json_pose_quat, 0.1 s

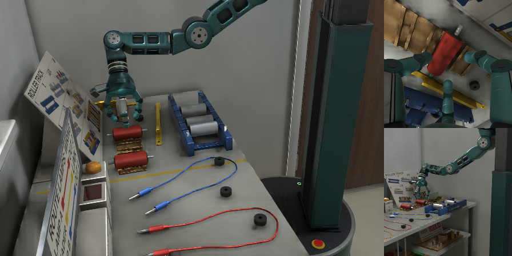R 593 196 72, 0 0 -100, 27 -96 0, 61, tips 0 -38 153, 34 19 153, -34 20 152. Base. Camera 277 1278 603, 8 -88 -46, -100 -7 -5
{"arm": {"position": [0.593, 0.196, 0.072], "rotation": [0.000, 0.990, 0.138, 0.001], "gripper": 0.061, "thumb": [0.000, -0.038, 0.153], "index": [0.034, 0.019, 0.153], "middle": [-0.034, 0.020, 0.152]}, "base": [0.000, 0.000, 0.000]}

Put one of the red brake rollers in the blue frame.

{"arm": {"position": [0.594, 0.196, 0.065], "gripper": 0.060, "thumb": [0.000, -0.039, 0.153], "index": [0.033, 0.020, 0.153], "middle": [-0.034, 0.019, 0.152]}}
